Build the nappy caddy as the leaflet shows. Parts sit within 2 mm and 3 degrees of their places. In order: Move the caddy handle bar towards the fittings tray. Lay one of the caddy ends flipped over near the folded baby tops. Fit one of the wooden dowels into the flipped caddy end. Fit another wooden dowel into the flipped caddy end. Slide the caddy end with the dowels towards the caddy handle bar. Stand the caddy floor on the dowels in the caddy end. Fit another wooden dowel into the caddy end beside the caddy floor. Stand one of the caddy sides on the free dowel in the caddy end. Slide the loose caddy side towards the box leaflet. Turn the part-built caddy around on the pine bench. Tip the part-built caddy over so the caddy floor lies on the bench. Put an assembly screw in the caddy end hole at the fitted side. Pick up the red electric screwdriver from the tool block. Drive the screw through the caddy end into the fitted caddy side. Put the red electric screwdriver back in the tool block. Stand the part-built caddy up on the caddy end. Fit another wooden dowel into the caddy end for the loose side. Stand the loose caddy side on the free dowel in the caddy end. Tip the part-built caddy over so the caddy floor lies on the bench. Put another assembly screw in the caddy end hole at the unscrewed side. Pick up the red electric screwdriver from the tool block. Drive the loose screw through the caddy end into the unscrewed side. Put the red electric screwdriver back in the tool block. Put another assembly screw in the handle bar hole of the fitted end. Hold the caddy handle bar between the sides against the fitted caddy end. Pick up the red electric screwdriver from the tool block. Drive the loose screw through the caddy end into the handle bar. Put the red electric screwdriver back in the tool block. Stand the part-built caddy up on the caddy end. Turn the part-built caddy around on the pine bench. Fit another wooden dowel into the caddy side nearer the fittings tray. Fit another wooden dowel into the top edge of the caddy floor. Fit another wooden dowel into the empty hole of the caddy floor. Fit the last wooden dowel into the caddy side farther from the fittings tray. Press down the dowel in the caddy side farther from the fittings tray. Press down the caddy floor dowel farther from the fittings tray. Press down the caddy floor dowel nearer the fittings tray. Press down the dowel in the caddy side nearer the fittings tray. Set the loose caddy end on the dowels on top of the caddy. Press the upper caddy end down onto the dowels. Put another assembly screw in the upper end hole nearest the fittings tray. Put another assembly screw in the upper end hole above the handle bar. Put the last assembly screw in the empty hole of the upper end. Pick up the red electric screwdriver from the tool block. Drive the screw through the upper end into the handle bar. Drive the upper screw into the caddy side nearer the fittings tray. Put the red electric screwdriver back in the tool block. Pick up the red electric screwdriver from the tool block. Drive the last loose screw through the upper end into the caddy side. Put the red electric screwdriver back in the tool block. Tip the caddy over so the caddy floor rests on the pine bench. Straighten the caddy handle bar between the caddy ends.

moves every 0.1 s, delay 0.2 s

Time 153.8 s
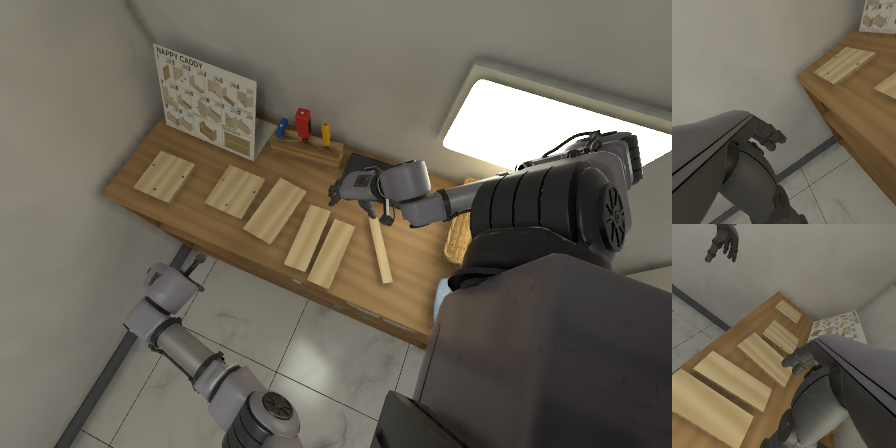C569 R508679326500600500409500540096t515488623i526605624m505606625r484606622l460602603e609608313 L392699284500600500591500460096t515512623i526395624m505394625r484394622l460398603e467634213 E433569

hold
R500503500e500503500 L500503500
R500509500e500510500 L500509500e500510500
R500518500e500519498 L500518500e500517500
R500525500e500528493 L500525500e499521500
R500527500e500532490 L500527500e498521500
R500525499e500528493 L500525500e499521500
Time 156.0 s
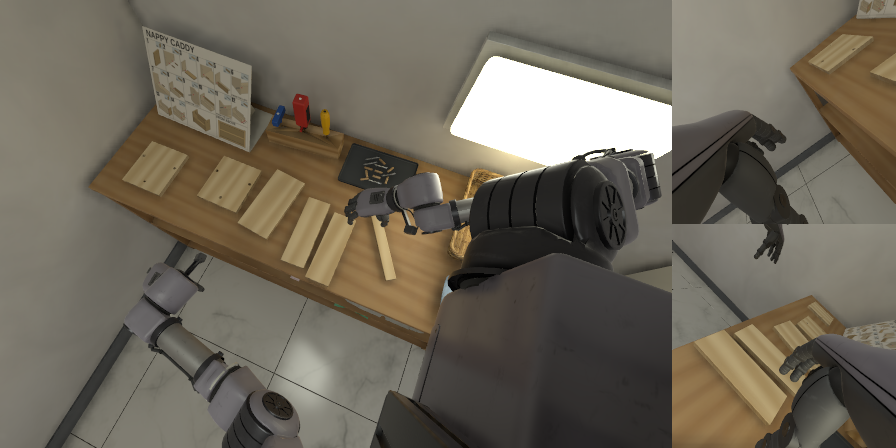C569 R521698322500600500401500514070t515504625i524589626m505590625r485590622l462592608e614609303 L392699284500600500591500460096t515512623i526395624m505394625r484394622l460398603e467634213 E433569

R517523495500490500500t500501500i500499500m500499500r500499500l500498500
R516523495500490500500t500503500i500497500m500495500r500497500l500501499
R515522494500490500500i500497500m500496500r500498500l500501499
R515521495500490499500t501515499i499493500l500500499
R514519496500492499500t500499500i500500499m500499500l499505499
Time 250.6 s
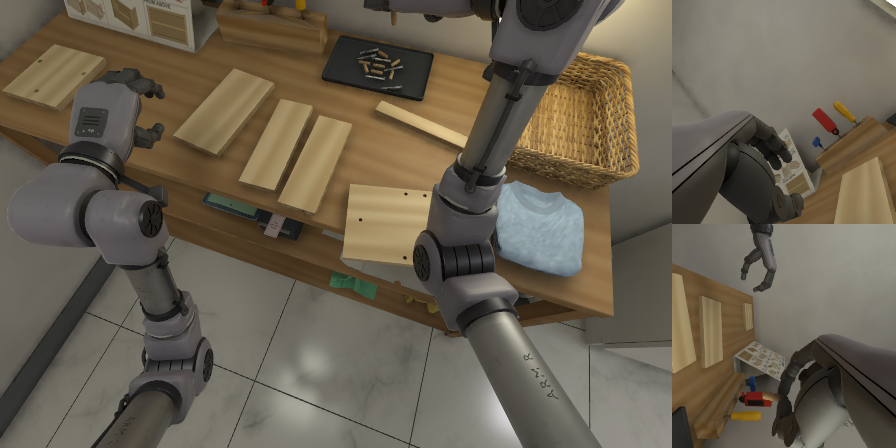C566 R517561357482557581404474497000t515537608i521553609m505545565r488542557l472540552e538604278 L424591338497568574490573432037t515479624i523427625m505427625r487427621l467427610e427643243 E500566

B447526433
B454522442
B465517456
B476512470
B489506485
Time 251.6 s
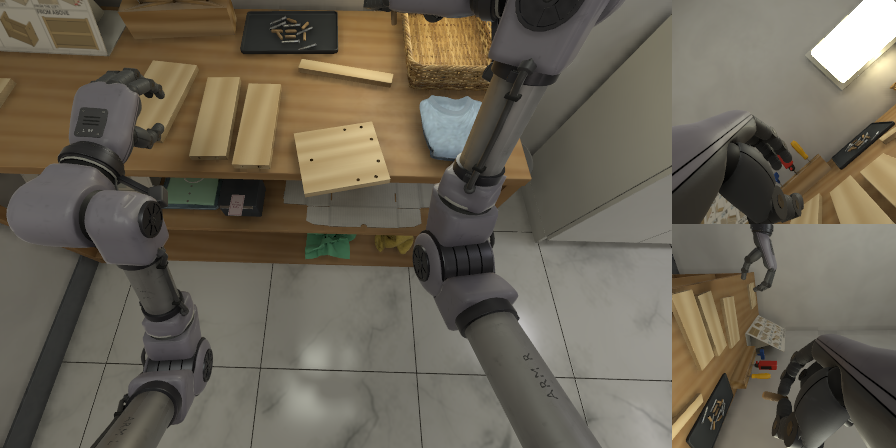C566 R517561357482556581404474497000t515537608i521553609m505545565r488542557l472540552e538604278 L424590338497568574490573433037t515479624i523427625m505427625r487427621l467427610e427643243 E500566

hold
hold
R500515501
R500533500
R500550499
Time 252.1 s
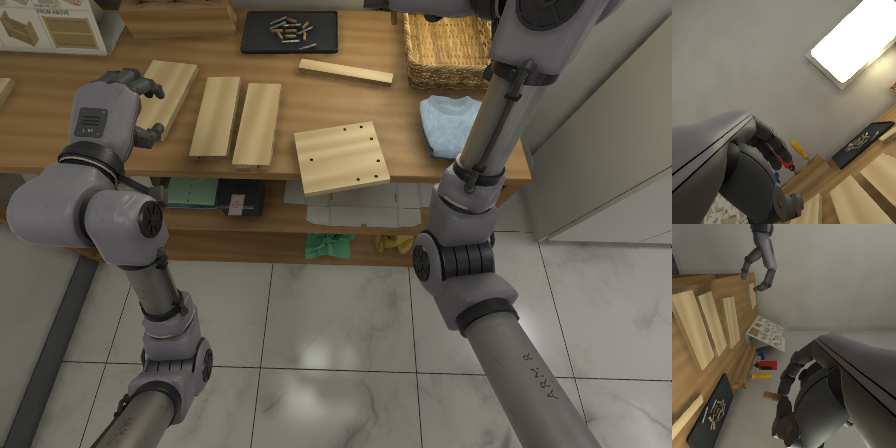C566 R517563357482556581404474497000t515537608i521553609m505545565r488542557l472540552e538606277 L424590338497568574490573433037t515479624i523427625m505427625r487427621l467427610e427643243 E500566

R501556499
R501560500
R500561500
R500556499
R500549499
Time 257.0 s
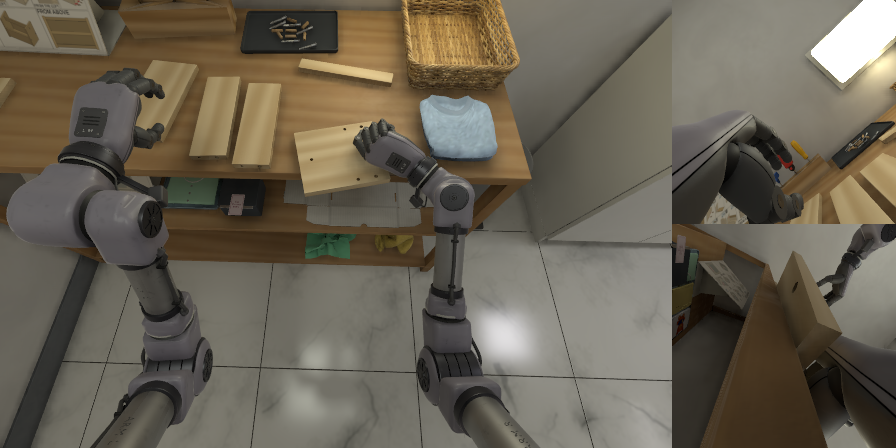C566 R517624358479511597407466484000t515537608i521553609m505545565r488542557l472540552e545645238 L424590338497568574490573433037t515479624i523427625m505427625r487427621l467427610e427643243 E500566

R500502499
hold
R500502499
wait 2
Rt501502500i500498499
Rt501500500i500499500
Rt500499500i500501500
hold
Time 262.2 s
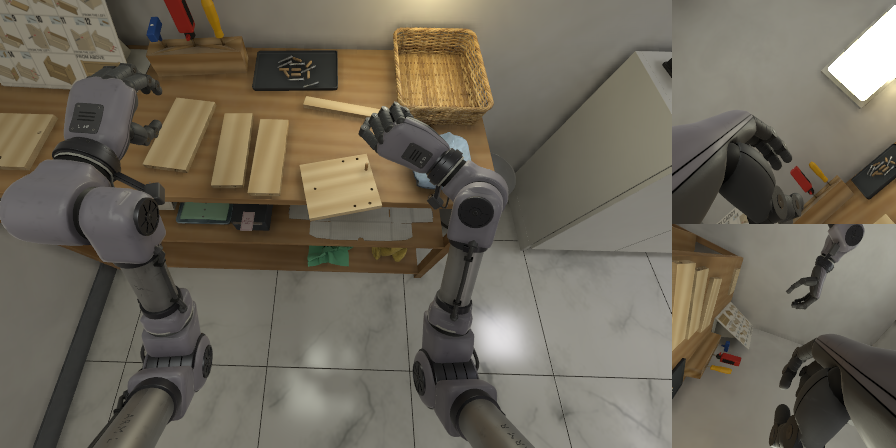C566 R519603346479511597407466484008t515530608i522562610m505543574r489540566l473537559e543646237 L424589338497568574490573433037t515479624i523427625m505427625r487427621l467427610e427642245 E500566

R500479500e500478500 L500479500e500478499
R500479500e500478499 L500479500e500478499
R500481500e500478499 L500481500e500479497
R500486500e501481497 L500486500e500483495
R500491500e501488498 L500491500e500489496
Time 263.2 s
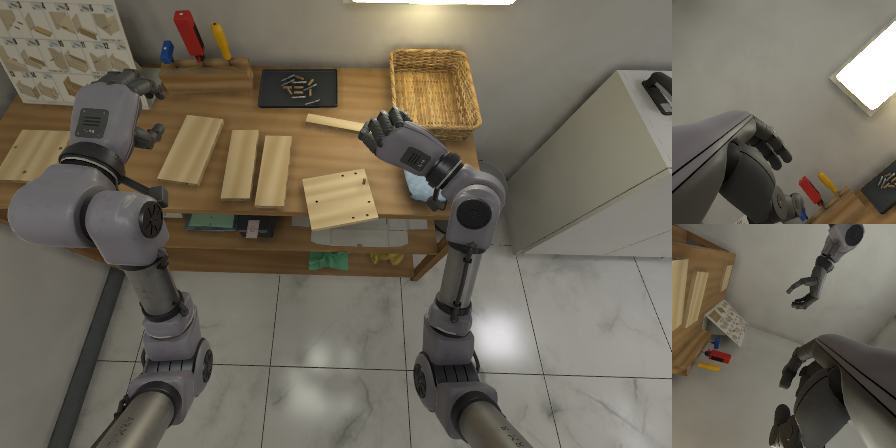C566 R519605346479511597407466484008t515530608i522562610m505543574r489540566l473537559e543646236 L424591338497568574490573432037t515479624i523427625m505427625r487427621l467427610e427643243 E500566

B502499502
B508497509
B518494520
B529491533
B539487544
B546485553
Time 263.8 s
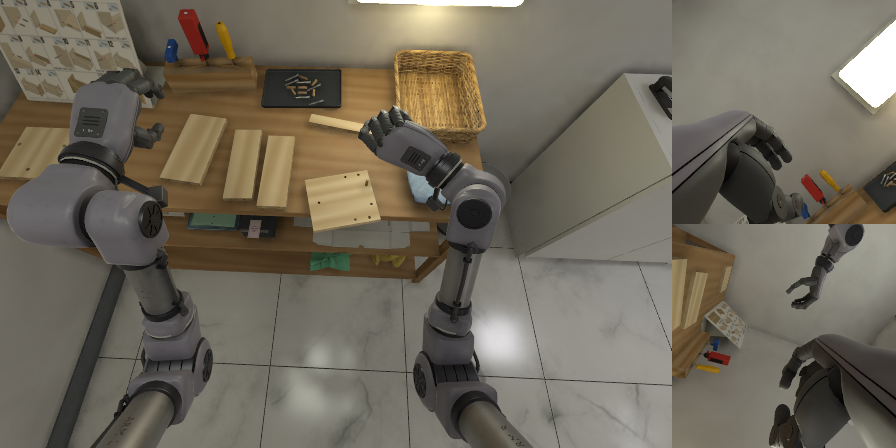C566 R519605346479511597407466484008t515530608i522562610m505543574r489540566l473537559e543646239 L424591338497568574490573432037t515479624i523427625m505427625r487427621l467427610e427643244 E500566

B554483562
B560482568
B565481572
B568480576
B569480578
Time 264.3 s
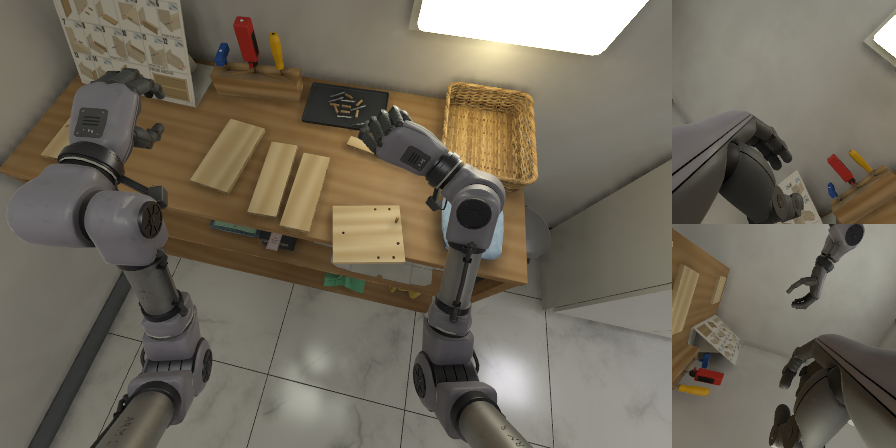C566 R519605346479511597407466484008t515530608i522562610m505543574r489540566l473537559e543646241 L424591338497568574490573433037t515479624i523427625m505427625r487427621l467427610e427643245 E500566

B569480578
B565481574
B562482571
B557483564
B551484558
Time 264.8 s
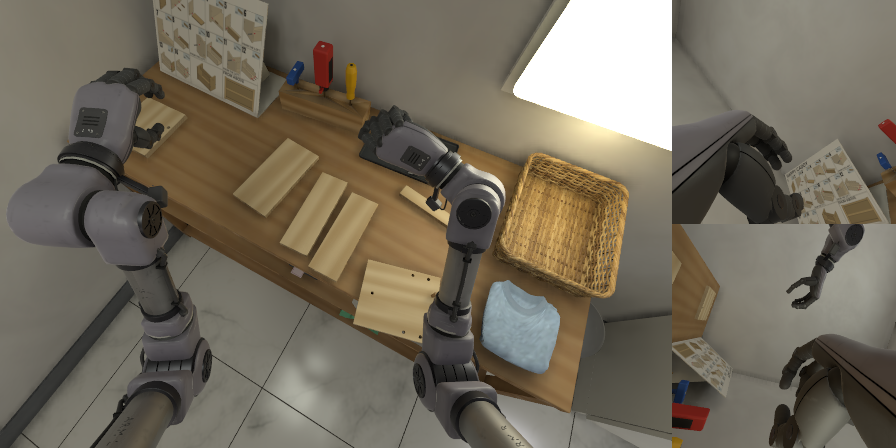C566 R519605347479511597407467484008t515530608i522562610m505543574r489540566l473537559e543646240 L424590338498567574490573433037t515479624i523427625m505427625r487427621l467427610e427643244 E500566

B541487547
B532489537
B522492525
B512496515
hold
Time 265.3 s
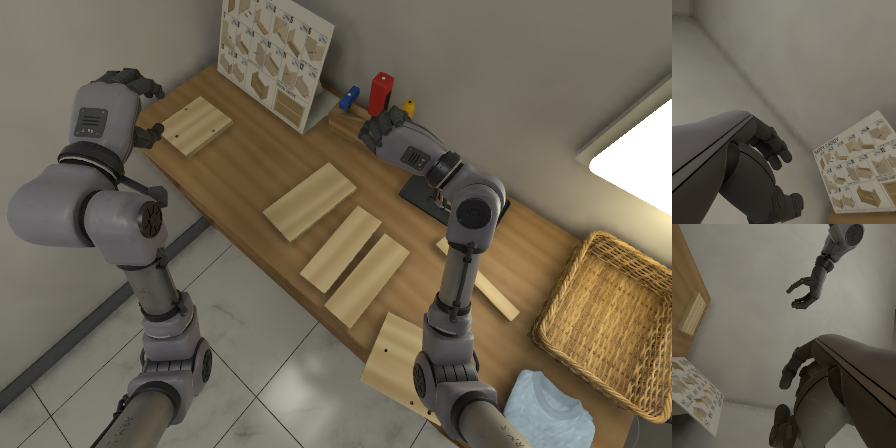C566 R519605347479511597407466484008t515530608i522562610m505543574r489540566l473537559e543646237 L424590338497568574490573433037t515479624i523427625m505427625r487427621l467427610e427643243 E500566

hold
hold
hold
hold
hold
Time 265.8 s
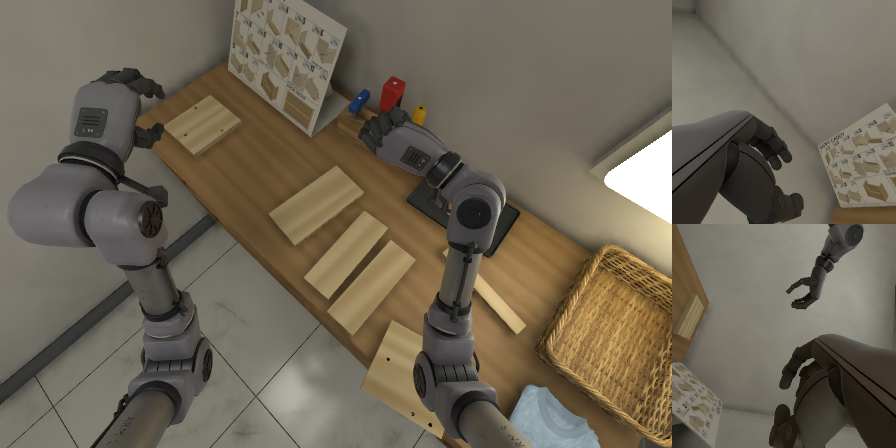C566 R519605346479511597407466484008t515530608i522562610m505543574r489540566l473537559e543646236 L424591338497568574490573432037t515479624i523427625m505427625r487427621l467427610e427643243 E500566

hold
hold
hold
Rt500500501i500502502m500500501
Rt500493508i501510510m500501512
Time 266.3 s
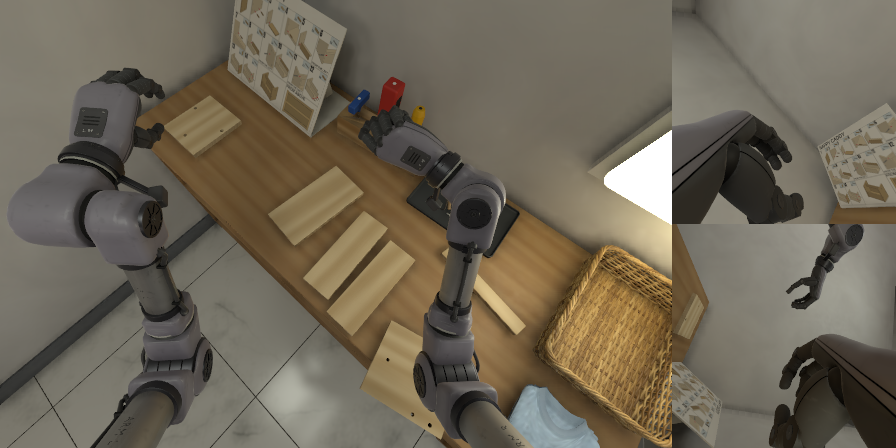C566 R519605346479511597407466484008t515530608i522562610m505543574r489540566l473537559e543646236 L424590338497568574490573433037t515479624i523427625m505427625r487427621l467427610e427643243 E500566

Rt500478515i502526516m500510532
Rt500467514i503536512m500538547
Rt501467507i503531504m500560538
Rt501478501i502516500m500547520
Ri501507499m500528503
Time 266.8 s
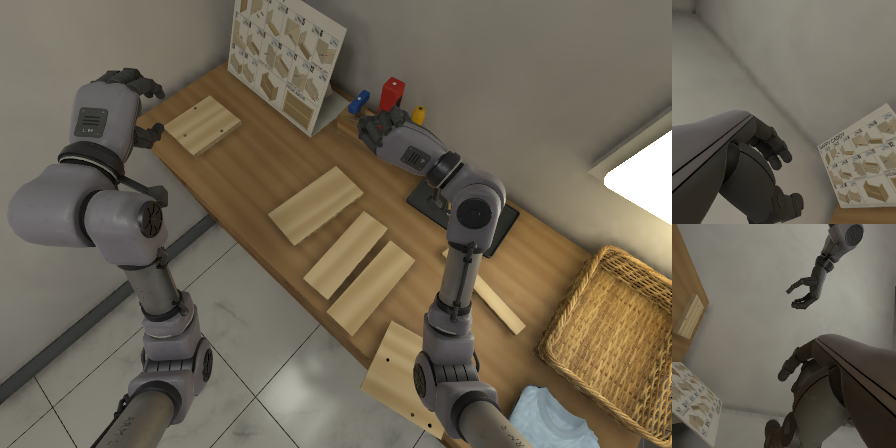C566 R519605346479511597407466484058t515505624i525594626m505563615r489540566l473537559e543646236 L424590338497568574490573433037t515479624i523427625m505427625r487427621l467427610e427643243 E500566

Rt500495499m500511499
Rm500507500
Rm500504500
hold
R502501502497501500500t500508501i500497501m500495500
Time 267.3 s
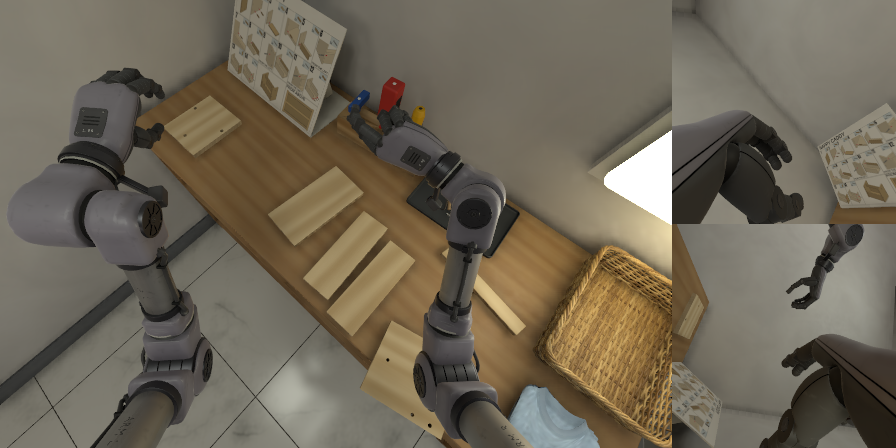C566 R519605346479511597407466484096t515488623i526605625m505606625r489540566l473537559e543646236 L424590338497568574490573433037t515479624i523427625m505427625r487427621l467427610e427643243 E500566

R505501504491502501500t500505501i500496501
R510502507484504502500t500505501i500496501m500495500
R514504509478506504500t499505500i500495500m500495500
R516505509476509505500t500506500i500496500m500495500
R518505508475511506500i500496500m500495500
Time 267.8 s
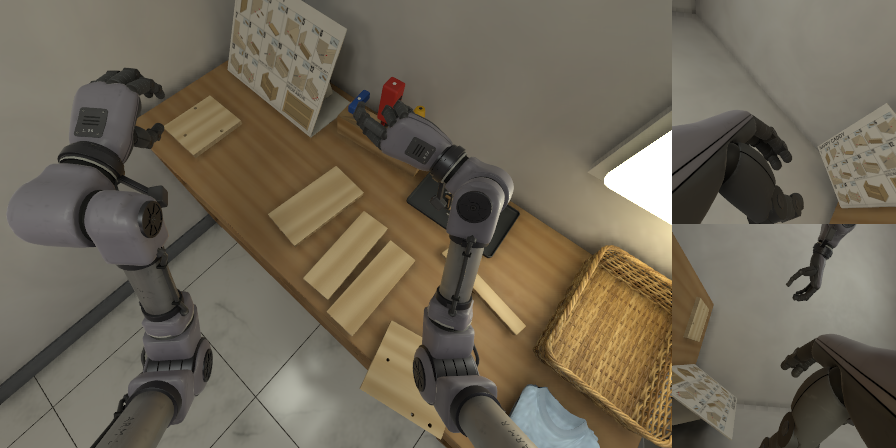C566 R523607349483530594408461495091t515494624i525600626m505600625r489540566l473537559e543644240 L424590338497568574490573433037t515479624i523427625m505427625r487427621l467427610e427643243 E500566

R518506507475513507500t500505500i500496500m500495500
R519506507475515509500t500506500i500496500m500495500
R520507506475517510500t500506500i500496500m500495500
R520507505477518510500t500506500i500496500m500495500
R519507503478518511500t500506500i500496500m500495500
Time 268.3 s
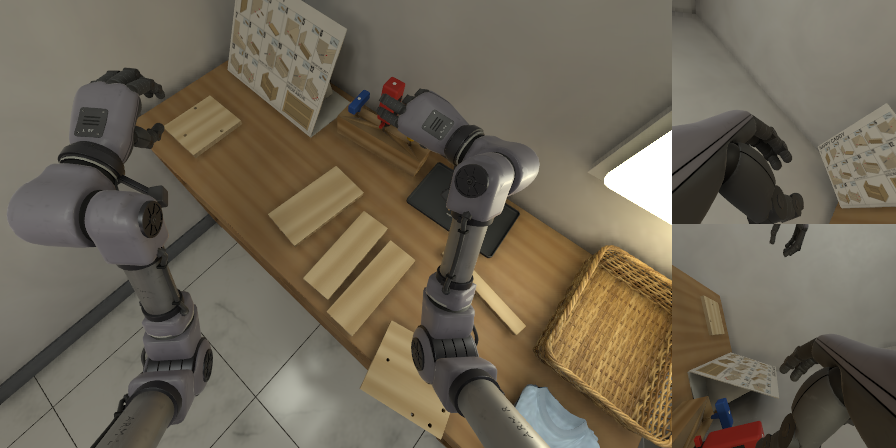C566 R533611352495566575418454535074t515504624i525593626m505592625r489540566l473537559e542639248 L424590338497568574490573433037t515479624i523427625m505427625r487427621l467427610e427643243 E500566

R518507502479519512500t500505500i500496500m500495500
R518507502480521511500t500505500i500496500m500495500
R516508501481521511500t500505500i500496500m500495500
R515508501482522511500t500505500i500496500m500495500
R516509500483523512500i500496500m500495500
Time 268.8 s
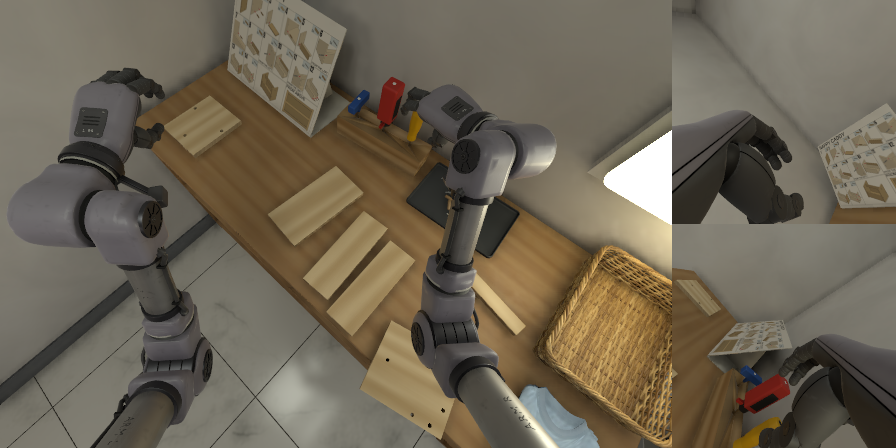C566 R542616352500588547446460574060t515511624i524587626m505585625r489540566l473537559e542635254 L424590338497568574490573433037t515479624i523427625m505427625r487427621l467427610e427643243 E500566

R515509500484524511500t500504500i500496500m500495500
R515511500484524511500i500496500m500495500
R514510500486525511500t499503500i500495500m500495500
R514511499487526510500t499503500i500495500m500495500
R513512498488526509500t500503500i500495500m500495500
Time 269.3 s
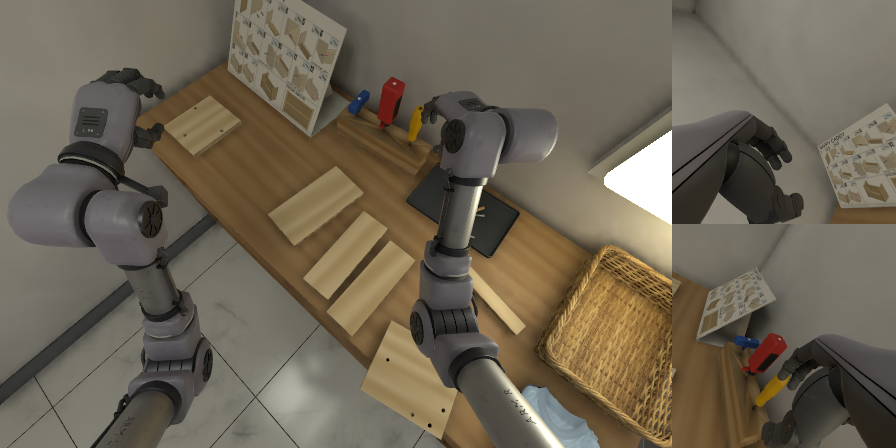C566 R550622351494597522491478597048t515516624i524581626m505577625r489540566l473537559e541632258 L424590338497568574490573433037t515479624i523427625m505427625r487427621l467427610e427643243 E500566

R512513499488526509500t500503500i500495500m500495500
R512513499489527509500t500504500i499495500m500495500
R512514498489527507500i499494500m500495500
R512516497490528506500t500504500i499494500m500495500
R511517497491528505500t500504500i499494500m500495500
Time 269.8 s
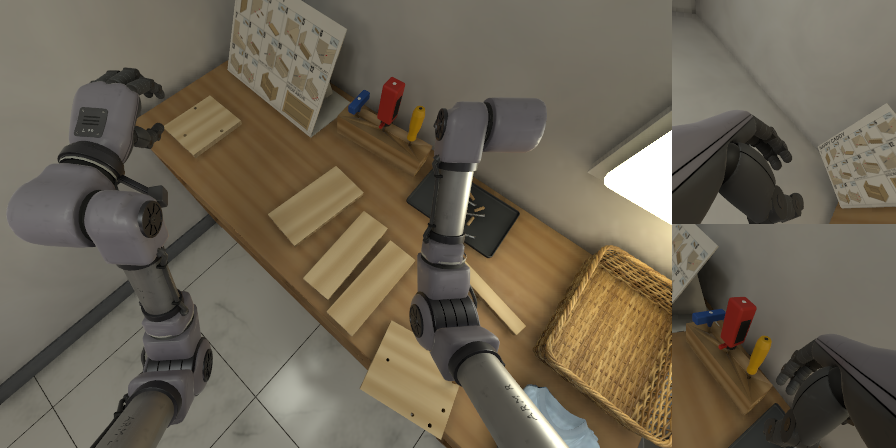C566 R556628349484599506539500592035t515521624i523573626m505570625r489540566l473537559e541630260 L424590338497568574490573433037t515479624i523427625m505427625r487427621l467427610e427643243 E500566

R512518497492529504500t500504500i499494500m500495500
R512519496493529503500t500504500i499494500m500495500
R512522495493530502500t500504500i499494500m500495500
R512524494493530501500t500504500i499494500m500495500
R512525493494530499500t500504500i499494500m500495500
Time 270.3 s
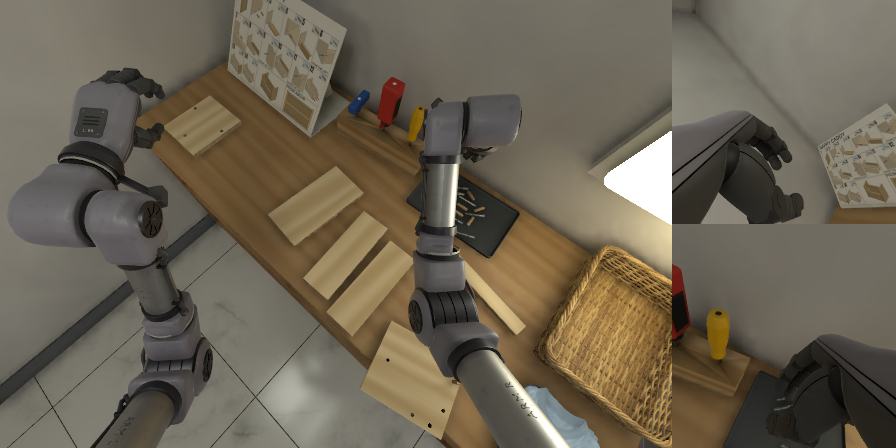C566 R562638347479598503578515560021t515527624i522564626m505562625r489540566l473537559e540628261 L424590338497568574490573433037t515479624i523427625m505427625r487427621l467427610e427643243 E500566

R513526491494530497500t500505500i499494500m500496500
R512528489495530495500t500505500
R512529488495529493500t500505500
R512531486496528492500t500505500
R511530485496525491500t500502499i500499499m500498499
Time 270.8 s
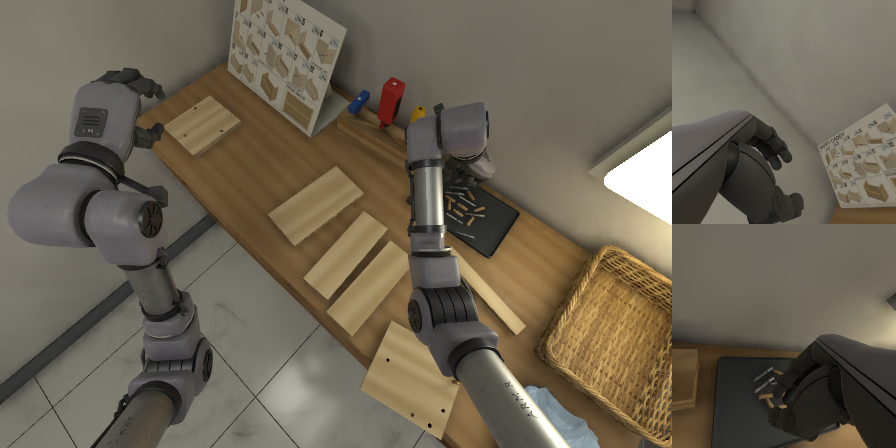C566 R568652342486599503598514511008t515533624i521556626m505557625r489540566l473537559e540628262 L424590338497568574490573433037t515479624i523427625m505427625r487427621l467427610e427643243 E500566

R509526486497520491500t501508497i500496498m500496498r500500499l500500499
R507521489498515492500t500502500i500501500m500500501r500500501l500500501
R504513493499509495500m500501501
Rr500500501l500500501
hold
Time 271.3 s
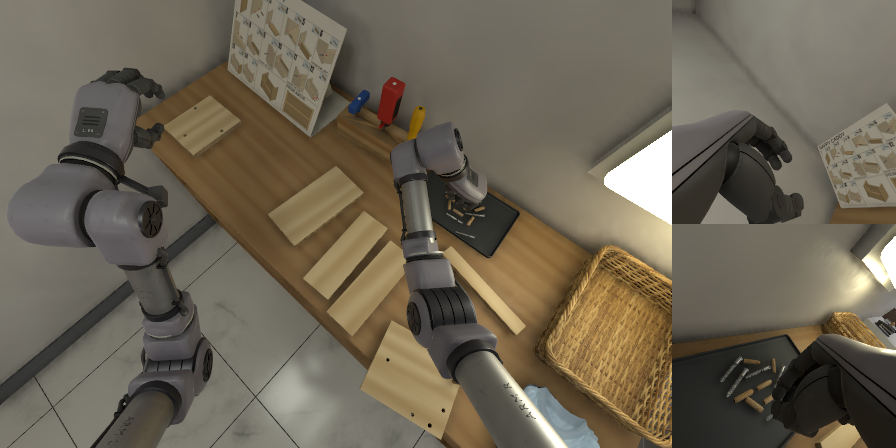C566 R573664335500600501598500478002t515538624i521556625m505555625r489540566l473537560e539629261 L424590338497568574490573433037t515479624i523427625m505427625r487427621l467427610e427643243 E500566

R500499501500500500500
hold
R500500500
R501504502
R503511507500498500500
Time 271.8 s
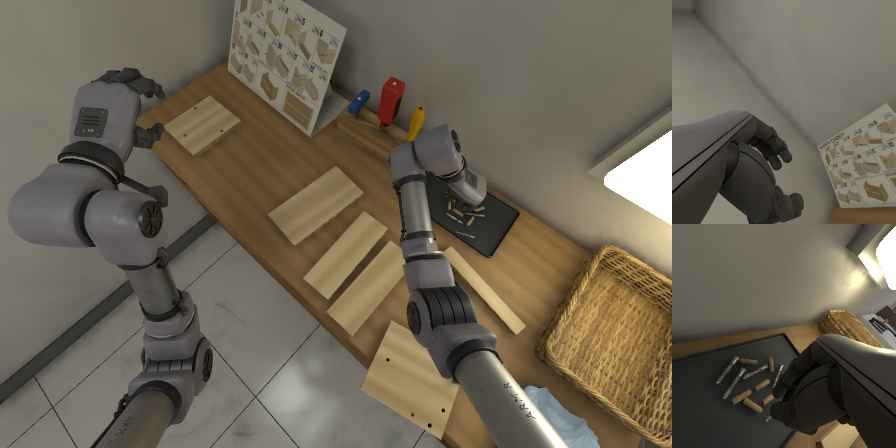C566 R573664335500600500597500477003t515538624i521557626m505556626r489540566l473537560e539629261 L424590338497568574490573433037t515479624i523427625m505427625r487427621l467427610e427643243 E500566

R504517511
R503521510500498500500
R502520507
R500518503500499500500
R500512500
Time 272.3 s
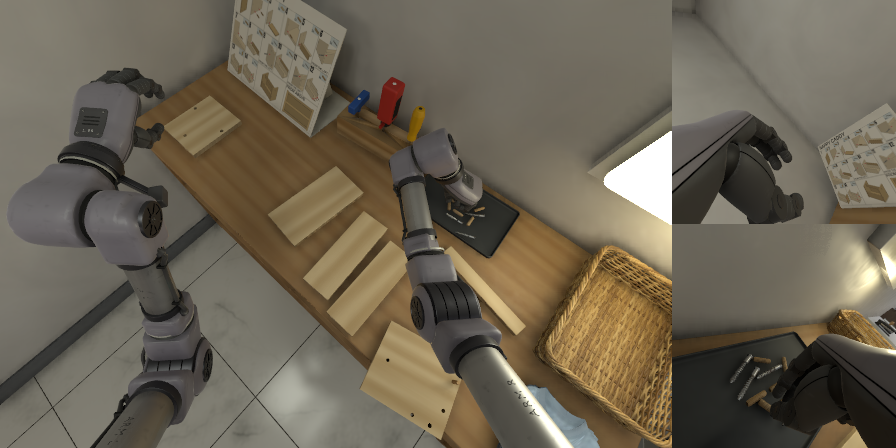C566 R575672339500600500598500480003t515538624i521557626m505556626r489540566l473537560e541627263 L424590338497568574490573433037t515479624i523427625m505427625r487427621l467427610e427643243 E500566

hold
hold
hold
hold
hold
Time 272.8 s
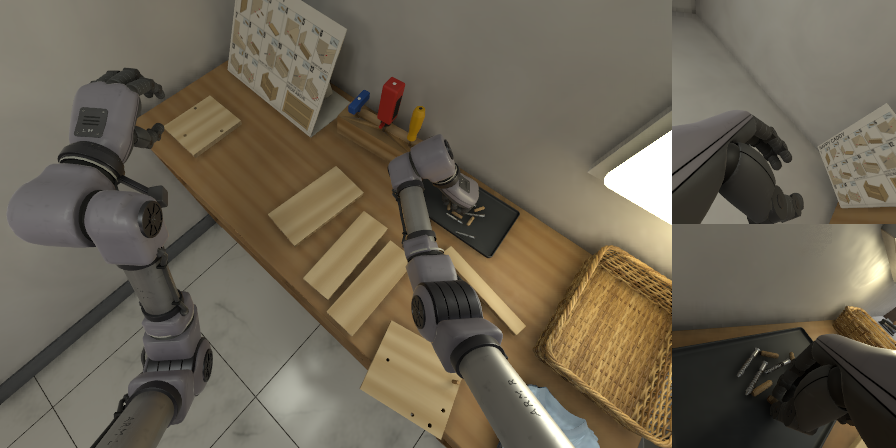C566 R575675339500600500598500480004t515538624i521557626m505556626r489540566l473537560e541627263 L424590338497568574490573433037t515479624i523427625m505427625r487427621l467427610e427643243 E500566

hold
hold
R491500502
R483500504500499500500
R479500504500494500500
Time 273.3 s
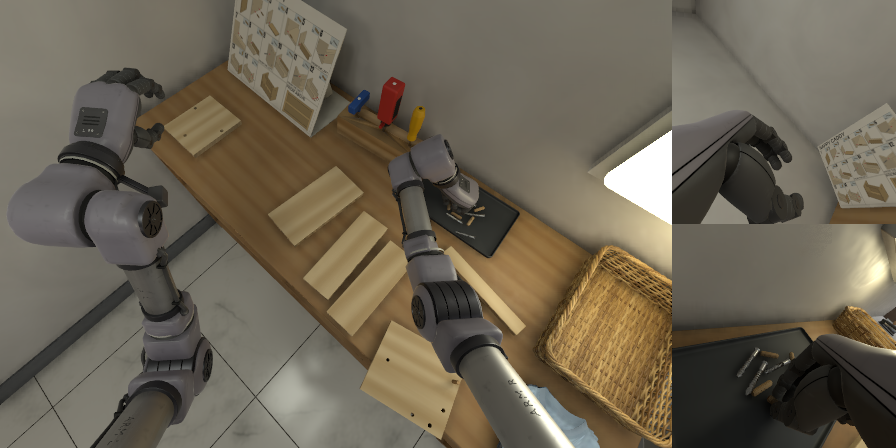C566 R574675340500600500598500480004t515538624i521557626m505556626r489540566l473537560e541627263 L424590338497568574490573433037t515479624i523427625m505427625r487427621l467427610e427643243 E500566

R482500503500489500500
R486500501500486500500
R490499500500486500500
R494496500500491500500
R498492500
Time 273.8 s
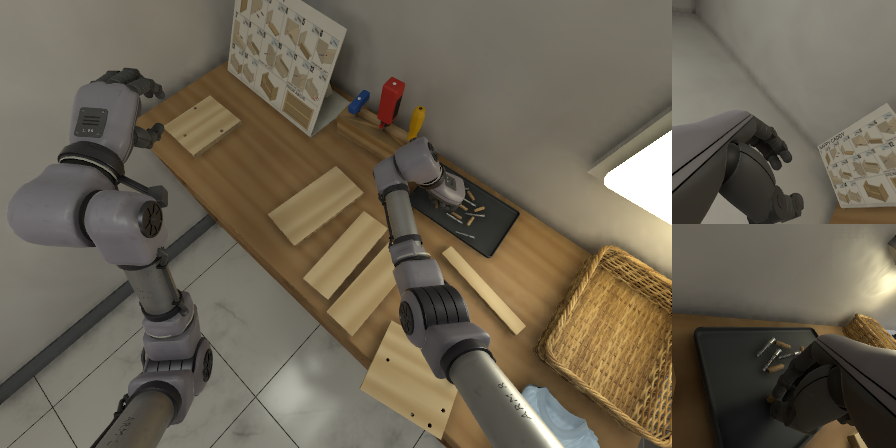C566 R565675341500600500600500498004t515538624i521557626m505556626r489540566l473537560e535629260 L424590338497568574490573432037t515479624i523427625m505427625r487427621l467427610e427643243 E500566

R500481501
R500474500
R500481500
hold
hold
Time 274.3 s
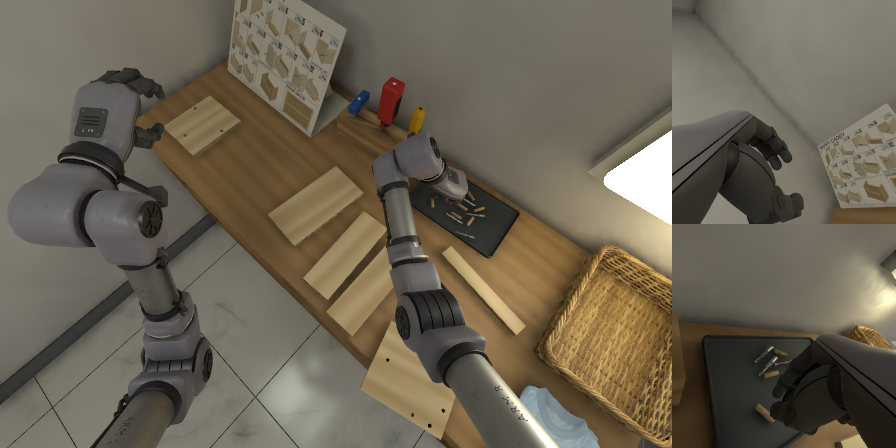C566 R565667341500600500600500501004t515538624i521557626m505556626r489540566l473537560e534629260 L424590338497568574490573433037t515479624i523427625m505427625r487427621l467427610e427643243 E500566

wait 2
Rt500494502i501507502m500497497
Rt499480503i502523503m500488485
Rt500463501i504538501m500484466
Rt500458497i504540497m500491456
Rt501468496m500500465
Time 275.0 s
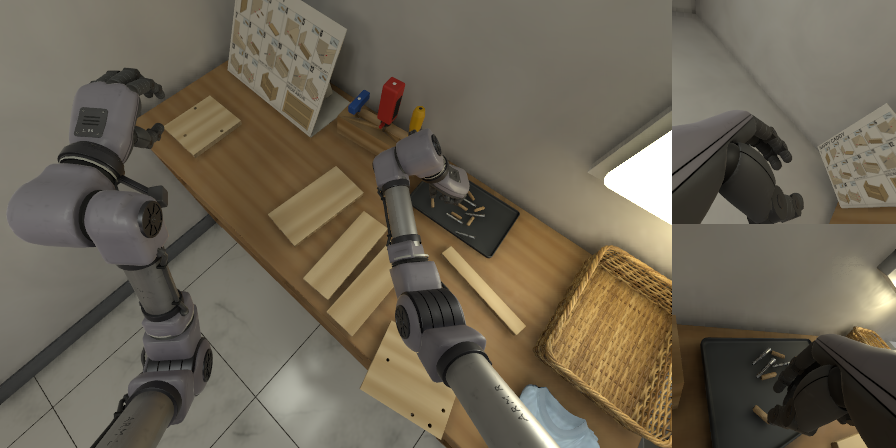C566 R565667341500600500600500501025t515520627i523578629m505544610r489540566l473537560e534629260 L424590338497568574490573433037t515479624i523427625m505427625r487427621l467427610e427643243 E500566

hold
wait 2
Rt500499500
Rt500501500i500495501
R499500498500504500500t500505501i499491501
R498501496500508500500t500508502i499489501
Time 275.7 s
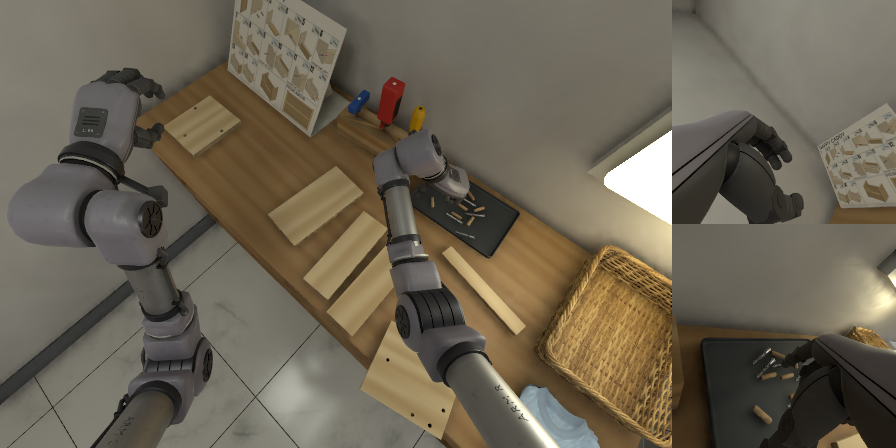C566 R565667341500600500600500501071t515488623i526604625m505544575r489540566l473537560e534629260 L424590338497568574490573433037t515479624i523427625m505427625r487427621l467427610e427643243 E500566

R497502495500512500500t500511501i499489499
R497503494500515500500t499511500i499490494
R497503493500516500500i499490490
R497502493500515500500t500505499i500490487
R497502494500514500500t500502496i499490489
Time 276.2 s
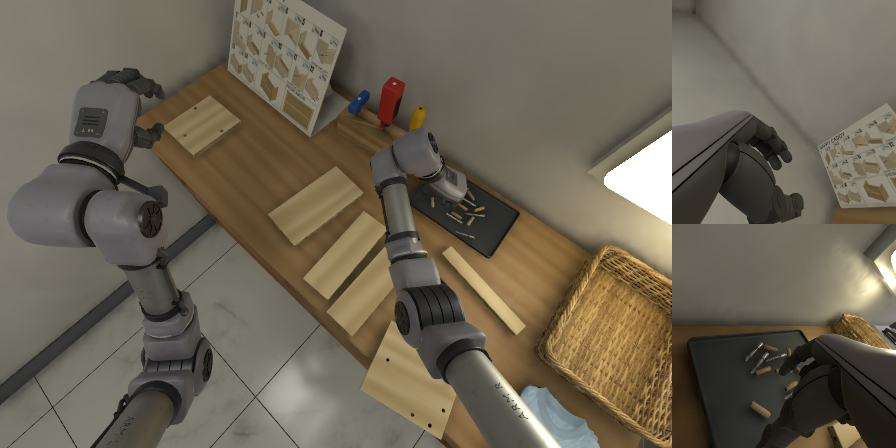C566 R564667339500600500598500483049t515501626i524586623m505544575r489540566l473537560e534626262 L424590338497568574490573433037t515479624i523427625m505427625r487427621l467427610e427643243 E500566

R498503494500512500500t500505493i499490494
R499502496500509500500t500508489i499490498
R499501497500506501500t500510486i499490499
Rt500510490
R500500499500501500500t500510494i499495499
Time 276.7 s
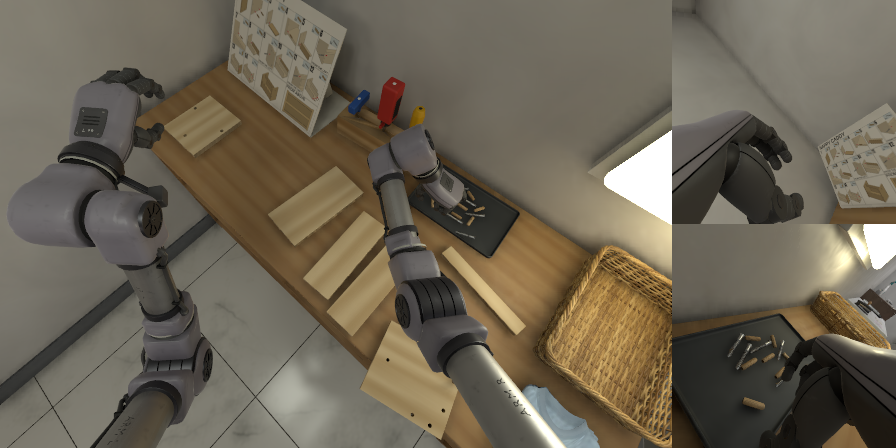C566 R562669336500600500593500463031t515511616i523570610m505544575r489540566l473537560e534624264 L424590338497568574490573433037t515479624i523427625m505427625r487427621l467427610e427643243 E500566

Rt500510498i499495500
Rt501510499
Rt500509500i500500501
Rt501505498i500493497m500500498r500500498l500500499
Rt500497500i500499500m500500499r500500499
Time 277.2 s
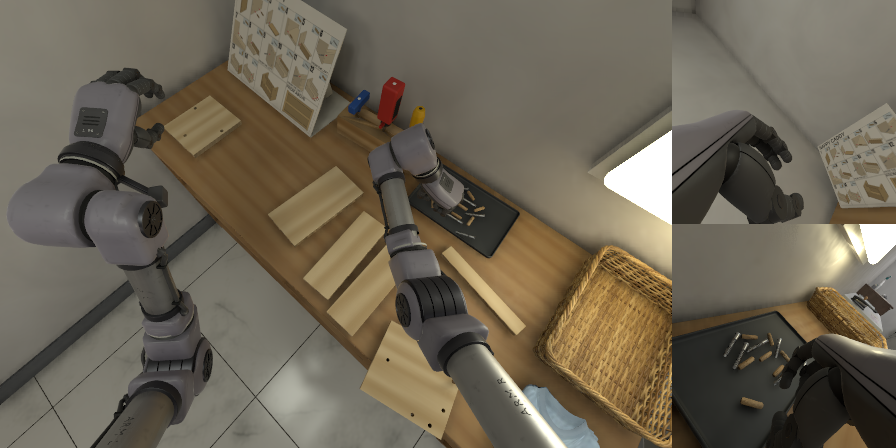C566 R562669336500600500592500461012t516526608i522562610m505544575r489540566l473537560e534624264 L424590338497568574490573433037t515479624i523427625m505427625r487427621l467427610e427643243 E500566

Rt500498500i500500501
Rt499502501i500503501m500500501r500500501
hold
Rt501504499i500497498
Rt500502500i500501500
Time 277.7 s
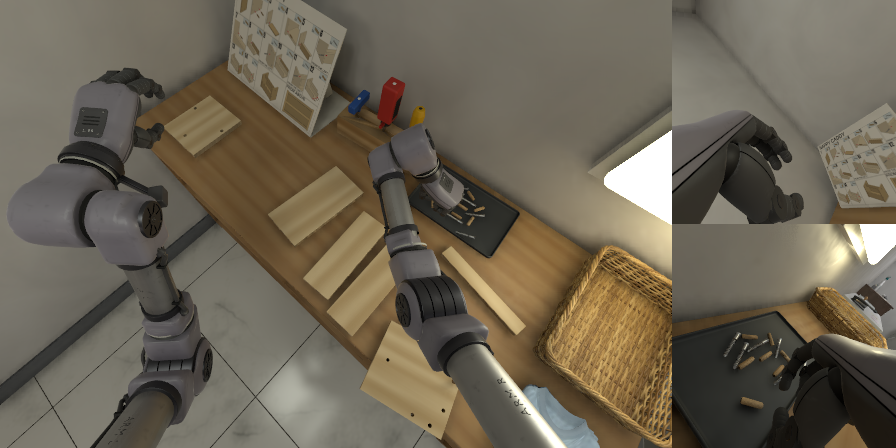C566 R562669336500600500592500461009t515528608i522561610m505544574r489540566l473537559e534624264 L424590338497568574490573433037t515479624i523427625m505427625r487427621l467427610e427643243 E500566

hold
Ri500502501
hold
hold
R501505502
R502512506499501500500
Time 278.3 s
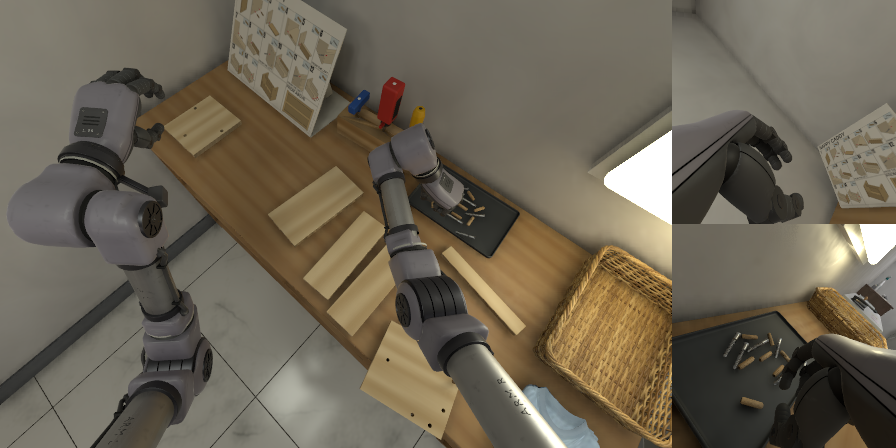C566 R562669336500600500592500461006t515531608i522562610m505544574r489540566l473537559e534624264 L424590338497568574490573433037t515479624i523427625m505427625r487427621l467427610e427643243 E500566

R503518507
R503520506
R501520503
R500517501
R500511501
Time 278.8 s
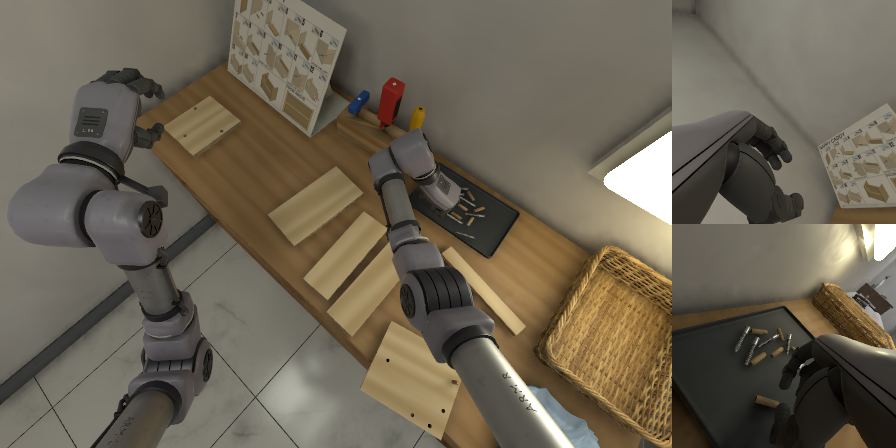C566 R564677338500600499592500460006t515531608i522562610m505544574r489540566l473537559e536620268 L424590338497568574490573433037t515479624i523427625m505427625r487427621l467427610e427643243 E500566

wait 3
R500501500
hold
R500502500
Rt501500500
hold
hold
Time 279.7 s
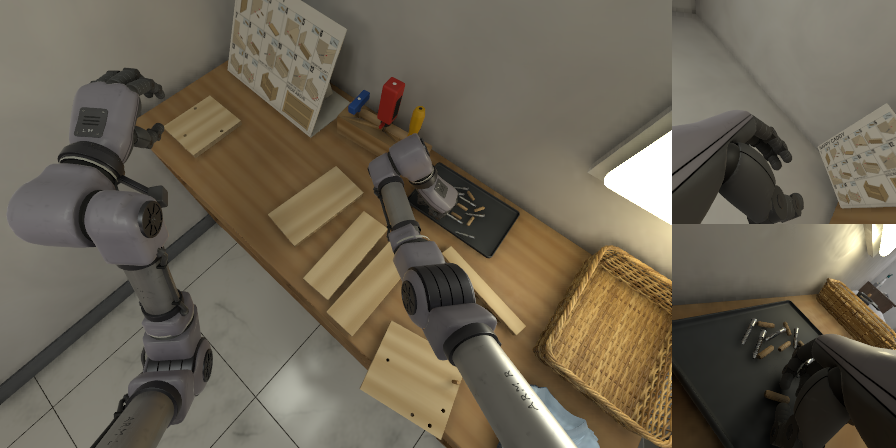C566 R564680338500600500592500460006t515532608i522561609m505544574r489540566l473537559e536620268 L424590338497568574490573433037t515479624i523427625m505427625r487427621l467427610e427643243 E500566

hold
Rt500499501
hold
hold
Rt500502501i500498501
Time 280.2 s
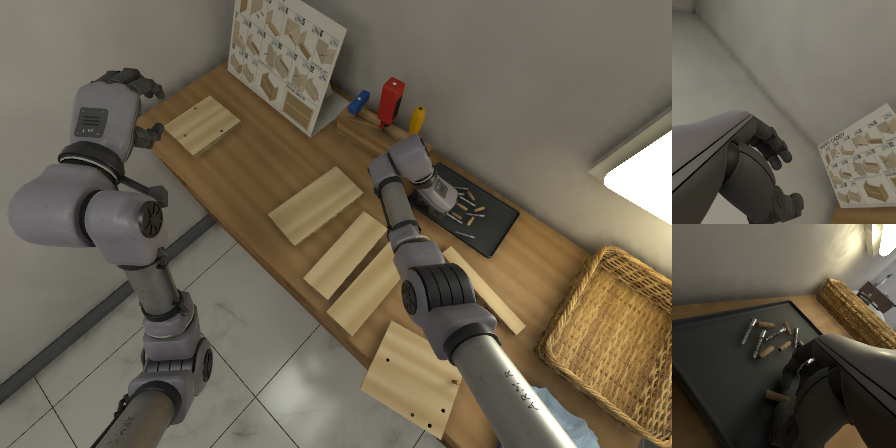C566 R564680338500600500592500460006t516532608i522561609m505544574r489540566l473537559e536620268 L424590338497568574490573433037t515479624i523427625m505427625r487427621l467427610e427643243 E500566

R499501499t500504501i500496501
Ri500496500
Rt500504500i500495500
R500501499i500495500
Rt500502500i500495500
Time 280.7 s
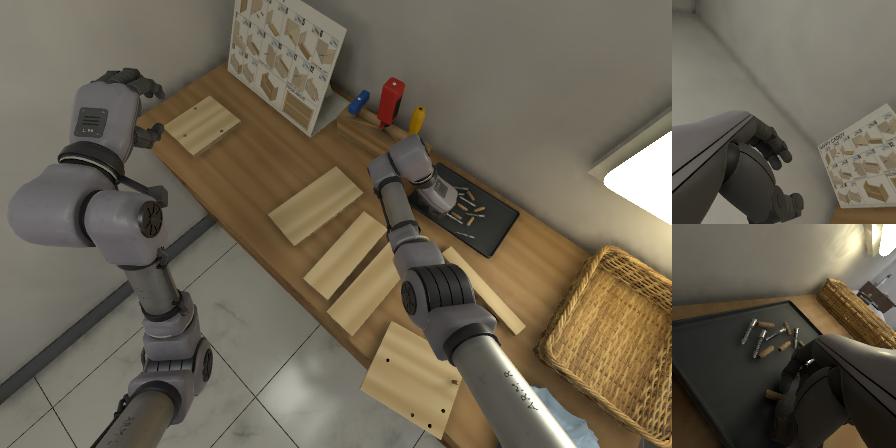C566 R563680338500600500592500460000t516536608i522557609m505544574r489540566l473537559e536620268 L424590338497568574490573433037t515479624i523427625m505427625r487427621l467427610e427643243 E500566

Rt500498500i500499500
Rt500501498i500499498m500500499r500500499
Rt501503498i500498498m500500497r500500497l500500497
hold
R500501500i500497499m500500497r500500497
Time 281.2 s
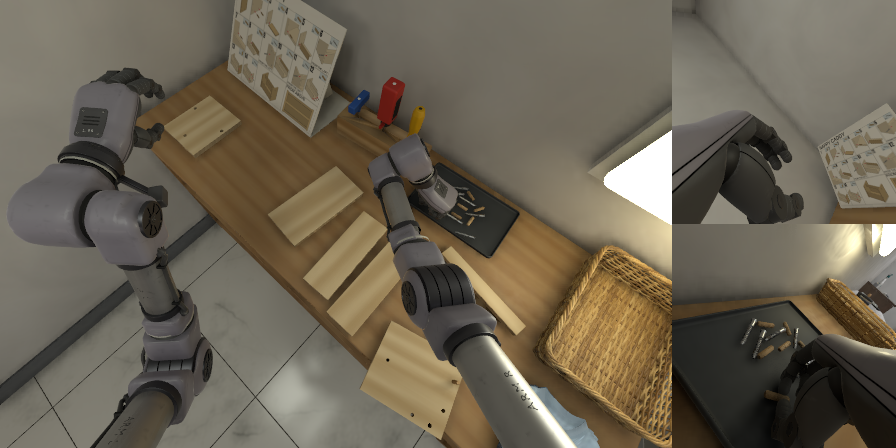C566 R564680338500600500592500460000t516536607i522554609m505544573r489540565l473537558e536620268 L424590338497568574490573433037t515479624i523427625m505427625r487427621l467427610e427643243 E500566

Rt500503499m500500497r500500497l500500498
Rm500500497l500500498
Rm500500497r500500497l500500498
Rm500500497r500500497l500501498
hold
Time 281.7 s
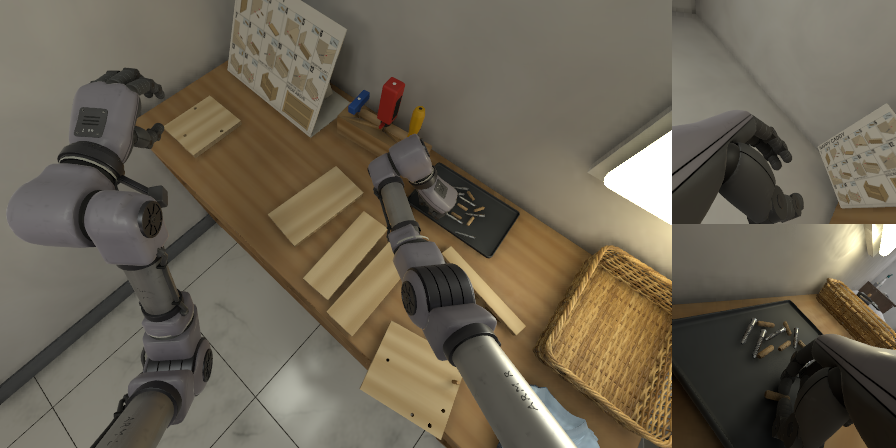C566 R564680338500600500592500460000t515537607i521554609m505544569r489540561l473537555e536620268 L424590338497568574490573433037t515479624i523427625m505427625r487427621l467427610e427643243 E500566

Rm500500497r500501498
R500500500
R500496500r500502499l500501499
R500493500
R500491500
